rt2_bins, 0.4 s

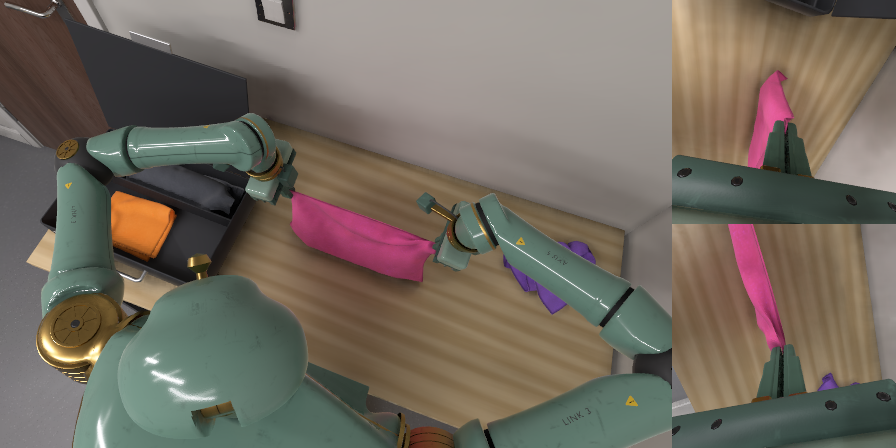R 459 -187 1032, 18 17 -97, 98 -3 18, 3. L 458 135 1033, 18 -18 -97, 98 2 18, 2. Base. Camera 76 -100 1838, 39 13 -91, 36 -93 2

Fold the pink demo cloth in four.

0 103 128 108 129 129 129 244 103 128 108 128 129 128 253 128 128 128
